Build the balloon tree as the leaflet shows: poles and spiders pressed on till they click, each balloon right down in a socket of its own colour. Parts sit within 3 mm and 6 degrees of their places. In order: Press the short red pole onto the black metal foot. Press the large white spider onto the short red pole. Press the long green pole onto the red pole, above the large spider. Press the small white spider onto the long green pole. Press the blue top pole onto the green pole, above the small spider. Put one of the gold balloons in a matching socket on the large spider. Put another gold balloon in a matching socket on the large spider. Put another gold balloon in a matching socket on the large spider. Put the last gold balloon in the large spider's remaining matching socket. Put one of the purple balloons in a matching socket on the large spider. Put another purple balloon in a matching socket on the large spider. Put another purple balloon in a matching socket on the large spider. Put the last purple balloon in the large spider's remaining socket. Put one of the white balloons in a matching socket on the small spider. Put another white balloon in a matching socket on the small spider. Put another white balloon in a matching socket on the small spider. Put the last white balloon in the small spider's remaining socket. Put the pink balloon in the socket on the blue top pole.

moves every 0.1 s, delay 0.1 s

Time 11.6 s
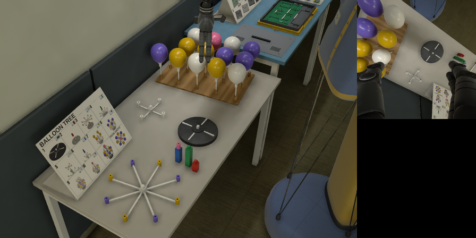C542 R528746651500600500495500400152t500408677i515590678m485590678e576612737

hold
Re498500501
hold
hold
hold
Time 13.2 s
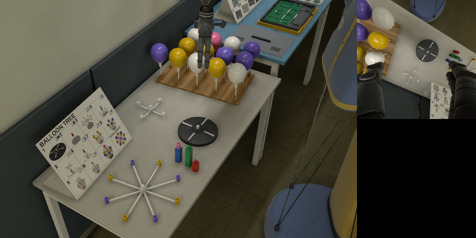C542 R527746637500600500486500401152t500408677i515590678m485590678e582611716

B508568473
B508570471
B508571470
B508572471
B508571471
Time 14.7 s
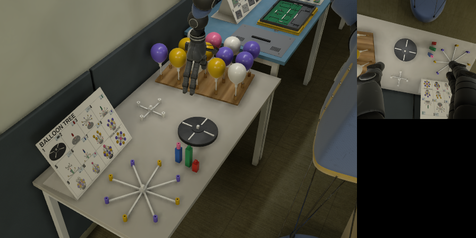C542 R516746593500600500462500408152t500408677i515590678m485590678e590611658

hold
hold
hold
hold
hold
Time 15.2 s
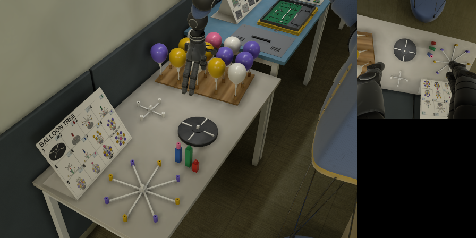C542 R516746593500600500462500408152t500408677i515590678m485590678e589611658

hold
hold
hold
R501511492t500508500i500492500m500492500
R501525485500501500500t500512500i500488500m500488500
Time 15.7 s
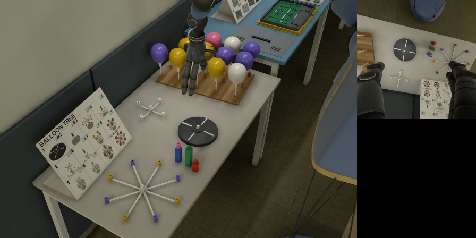C542 R516747592500600500462500408152t500410677i515588679m485588679e588612658

R501538479t500511500i500489500m500489500e476525494
R501544476500502500500t500509499i500490499m500490499e473528492
R502547474t500507499i500489499m500489499e472532491
R503547475500502501500t500506500i500489500m500489500e473534491
R503548475500502501500t500506500i500488500m500488500e474536491
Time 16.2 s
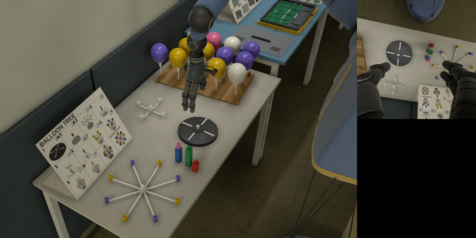C542 R516769581501600500459501409122t500425676i515570678m485570678e573627652

R502547475500502501500t500507500i500488500m500488500e474538489
R502548475500502501500t500508500i500488500m500488500e474538486
R502547474t500508500i500488500m500488500e476538486
R502547474500502501500t500509500i500488500m500488500e477540485
R502547475t500509500i500488500m500488500e479541485
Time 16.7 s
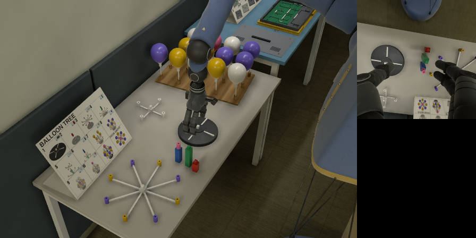C542 R517795568501600501456501410093t500436677i515552678m485552678e559646643

R502544476499501501500t500510500i500488500m500488500e482539485
R501540479499501501500t500510500i500488500m500488500
R501530484t500510500i500490500m500490500e493538495
R501519489500501501500t500512500i500495500m500495500e500537503
R502508494t500512500i500496500m500496500
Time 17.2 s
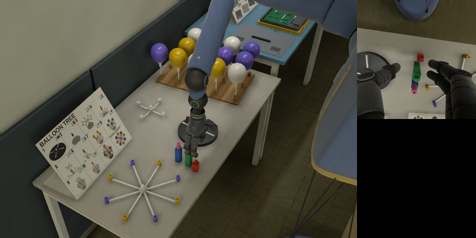C542 R518816558501600500454500411058t500454677i515535678m485535678e552665638

Rt500512500i500498500m500498500
Rt500503499i500495499m500495499
Rt500512496i500488497m500488497
Rt500503500i500498500m500498500
Rt500511498i500495499m500495499
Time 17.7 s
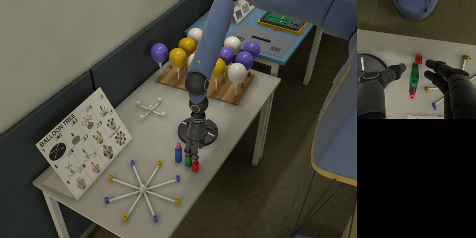C542 R518817557500600500454500411036t500467675i515526676m485526676e553667638

Rt500497502i500507502m500507502
R501498498
hold
Ri500502500m500502500
hold
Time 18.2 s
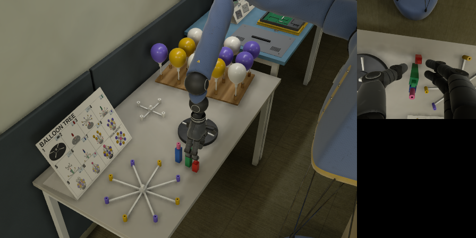C542 R518817557500600500454500411044t500466677i515532678m485532678e553667638

hold
R500510498
R499522497500499500500
R498531496
R498531496500498500500e500533498
R499526497e505537503
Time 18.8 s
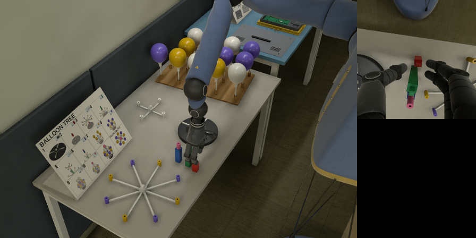C542 R517829556501600500455500410044t500466677i515532678m485532678e551677636

R501517499e506526505
R502508500e503513502
hold
R500499498
R500499498
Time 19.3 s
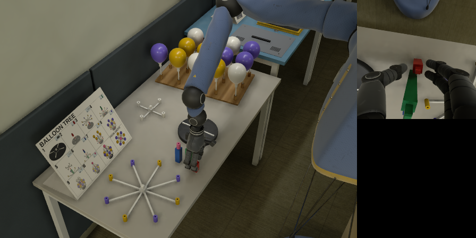C542 R517833556500600500456500410044t500466677i515532678m485532678e553684637

hold
hold
R500503499500501500500t500505500i500495500m500495500
R500507499500502500500
R500506498t500505500i500495500m500495500
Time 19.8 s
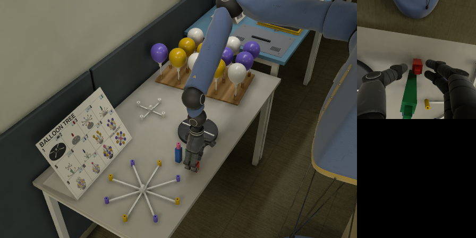C542 R517836556501600500454500411036t500470677i515528678m485528678e553686637

Rt500505500i500495500m500495500
Rt500505500i500495500m500495500
Rt500505500i500495500m500495500
Rt500505500i500495500m500495500
Rt500505500i500495500m500495500
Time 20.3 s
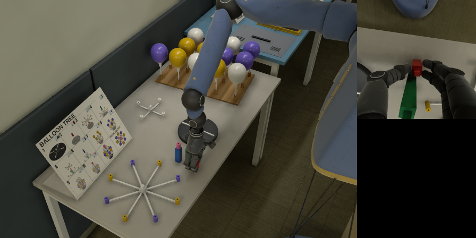C542 R517836556500600500454500411023t500477677i515522678m485522678e553686637

Rt500505500i500495500m500495500
Rt500504499i500496499m500497499
R501499499t500515494i500489496m500489496
Rt500525488i500481492m500481492
Rt500528486i500478491m500479491
R500496499i500477491m500478491
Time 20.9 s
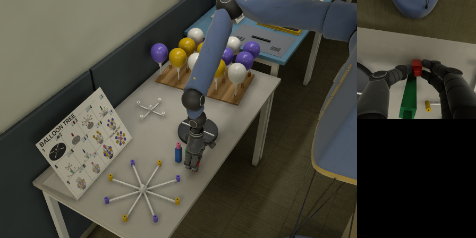C542 R517836556500600500454500411012t500483675i515520678m485514676e553686637

R500485499t500519492i500479492m500489496
R501472499t500514494m500500501
R501459499e501471505
R501451500t500516493i500477490m500499500
R500446504t500519491i500475489m500496498
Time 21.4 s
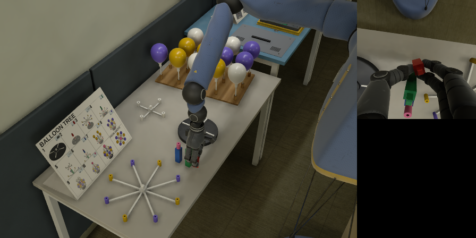C542 R517820556500600499454499411009t500484674i515521679m485510675e554675640

R501449510500501500500t500521490i500473488m500494498e512466515
R502458523500502500500t500522489i500472487e518469521
R503470536t500523489i500471487m500493498e526478529
R504486546500502499500i500470487e532489535
R504499550499502500500e532497532
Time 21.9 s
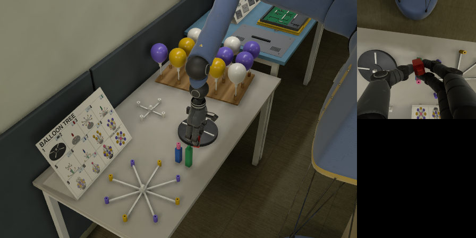C542 R518802568499600499453499412008t500484674i515521679m485509675e565661653

R504507550499502500500t500518492i500474489m500497499
R504509550500502500500t500515494i500476490m500500501
R505510550500502500500e531504527
R505510550500502501500
R504513549500502501500
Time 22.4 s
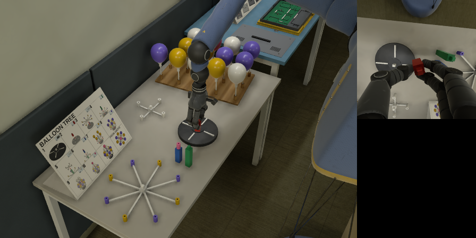C542 R520806596499600498449498414009t500484675i515521679m485509676e582661668

R505518546500502500500t500518492i500474489m500498499
R503522539t500516493i500476490m500501500e525524518
R502526530500501501500e520531513
R502524516t500517493i500475489m500499500
R501517506t500520491i500472488m500497499
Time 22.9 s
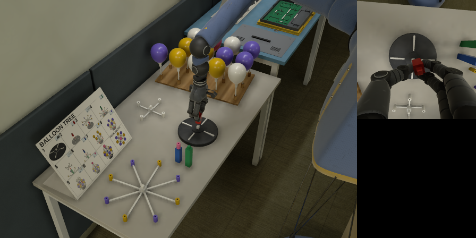C542 R521818617499600497447497415009t500484675i515521679m485510675e594672676

R501508499t500522489i500470486m500495498
Rt500517492i500474488m500499500
Rt500515493i500475489m500501501
R501499499
R500499499501501500500
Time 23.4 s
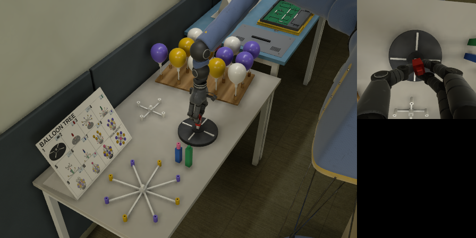C542 R522822617498600497447497415009t500484675i515521679m485510676e594674676

R500500500500504500500
R501500500499507501500
R502500501498511501500
R502500501497514501500
R501500502497513501500
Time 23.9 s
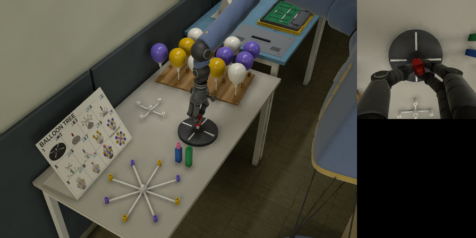C542 R522823618497600495435494425009t500484675i515521679m485510676e597676678

R501500501497511502500t500517493i500473488
R501499500498509501500t500515493i500474488m500502501
R501499500499506501500
hold
R501499499500501500500
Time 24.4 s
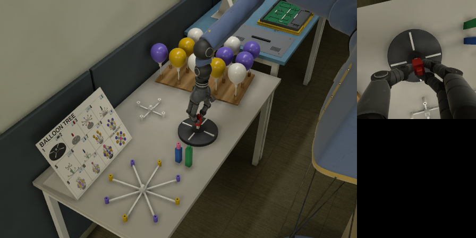C542 R522823619494600493425491435009t500484675i515521678m485510676e601679680

hold
hold
R501500498
R501501498e498500499
R501503498
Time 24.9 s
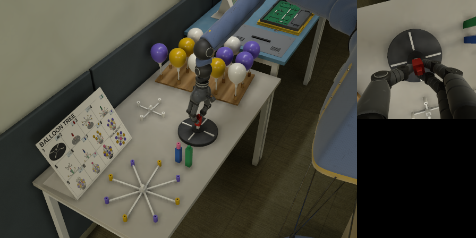C542 R522824619495600493425491435009t500484675i515521678m485510676e601679680

R500504499
R500505499
R500505499
hold
R501500499m500503502
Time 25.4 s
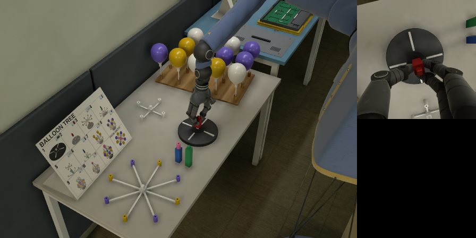C542 R522827619495600492425491435009t500484675i515521678m485510676e600680679

hold
Ri500473487
R501500498
R501505498
R500510499
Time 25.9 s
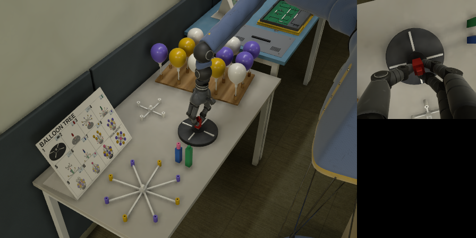C542 R522828618494600493425491435009t500484675i515521678m485511677e600681679

R500512499
R501512499t500516493i500472487m500499499
R501512499t500520491i500479493m500488493
Rt500522490i500476492m500486492
Rt500523490i500475492m500486493
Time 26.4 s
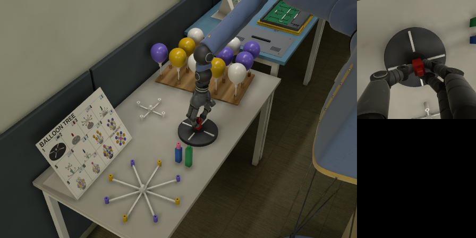C542 R522830619494600492425491435008t500485673i515522677m485510675e600683679

Rt500522490
R500507498
R500501498
R501496498e501497501
R500496498e499495500
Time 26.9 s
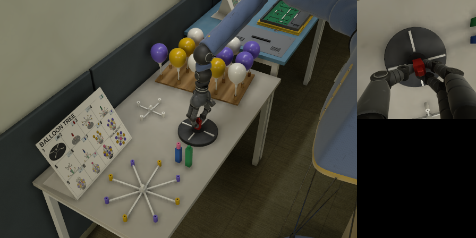C542 R522830619495600492425491435007t500486674i515523678m485508674e600682679

R500496498e498498499
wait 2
Rt500517492i500480493m500492496
R500496498t500506498i500493498m500497499
R500495498t500499500i500501500m500501500
R500493498t500498500i500502500m500502500
